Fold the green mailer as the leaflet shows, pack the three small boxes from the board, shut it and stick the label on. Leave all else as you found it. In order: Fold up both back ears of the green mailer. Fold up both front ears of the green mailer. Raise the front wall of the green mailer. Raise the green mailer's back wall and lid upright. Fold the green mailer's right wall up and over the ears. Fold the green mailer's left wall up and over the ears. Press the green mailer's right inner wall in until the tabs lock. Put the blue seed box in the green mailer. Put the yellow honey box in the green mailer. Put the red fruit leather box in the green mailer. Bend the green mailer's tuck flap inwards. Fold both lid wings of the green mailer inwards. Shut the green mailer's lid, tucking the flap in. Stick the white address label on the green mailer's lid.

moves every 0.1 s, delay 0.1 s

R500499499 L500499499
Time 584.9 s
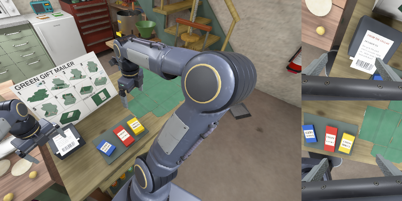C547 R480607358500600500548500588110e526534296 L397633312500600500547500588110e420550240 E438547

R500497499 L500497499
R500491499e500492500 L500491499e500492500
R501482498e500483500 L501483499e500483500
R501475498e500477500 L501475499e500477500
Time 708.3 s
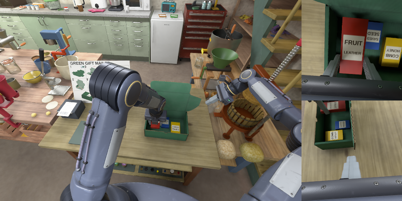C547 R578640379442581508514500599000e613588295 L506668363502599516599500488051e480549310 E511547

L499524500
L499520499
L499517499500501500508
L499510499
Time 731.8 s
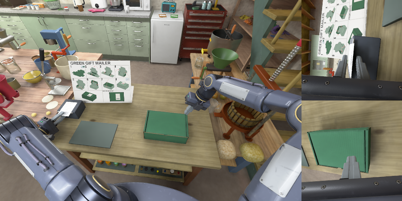C547 R547644365467594504593534488000e592560294 L364665382540506591499600493020e386600312 E511547

L501499499
hold
hold
hold
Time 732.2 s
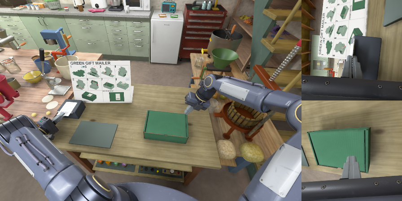C547 R547644365467594504593534488000e592560294 L364665382540506591499600494000e386600312 E511547

hold
L500493497
L499484494
L499471489498500501500
L504465486497500501500
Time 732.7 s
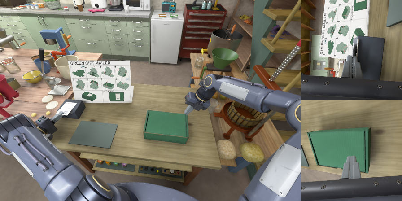C547 R547644365467594504593534488000e592560294 L363661381540506591499600493000e386598311 E511547

L522469489498501500500
L542479492499503499500
L555488495499504499500
L559492496499504499500
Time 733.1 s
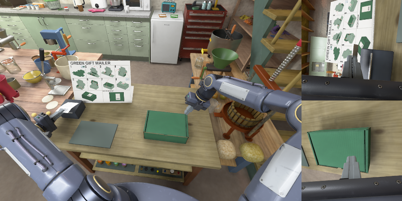C547 R547644365467594504593534488000e592560294 L374651377542509590499600490000e391583310 E511547

L560494496500504499500
L560495496500504500500
L559495496500504500500
L559495496500503499500
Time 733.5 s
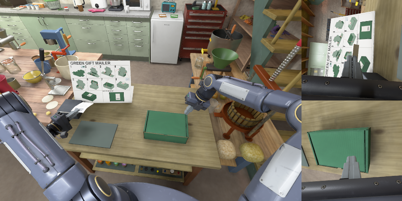C547 R547644365467594504593534488000e592560294 L398649376546510588499599490000e398572311 E511547

L559495496500503499500
L559496496499503499500
L559495496499503500500
L558496496499503500500
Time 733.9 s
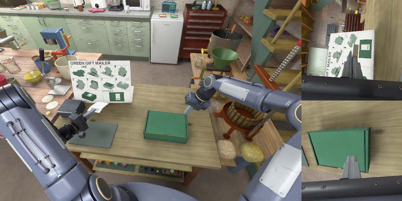C547 R547644365467594504593534488000e592560294 L422647374550510586500599489000e404566311 E511547

L559496497499503500500
L558496497499503499500
L558495498
L559495499499502500500
